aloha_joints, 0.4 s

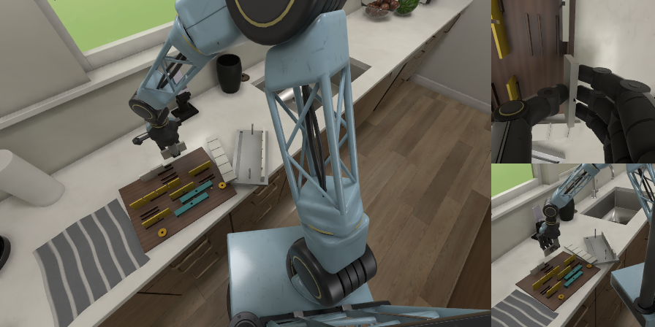R joints -21 27 27 112 -28 35 38, 546 438 1034, 19 10 -98, 86 47 21, 4, tips 0 -17 175, 30 10 177, 0 10 177, -30 10 177. Torso joints 538. Camera 11 196 1677, 55 -6 -83, -11 -99 0
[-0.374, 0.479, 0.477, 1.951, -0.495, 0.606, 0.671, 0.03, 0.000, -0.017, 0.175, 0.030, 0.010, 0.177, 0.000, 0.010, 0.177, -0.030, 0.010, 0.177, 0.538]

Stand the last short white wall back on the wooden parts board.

[-0.406, 0.536, 0.438, 1.967, -0.540, 0.532, 0.692, 0.00, 0.000, 0.010, 0.161, 0.030, -0.002, 0.172, 0.000, -0.003, 0.171, -0.030, -0.002, 0.172, 0.538]
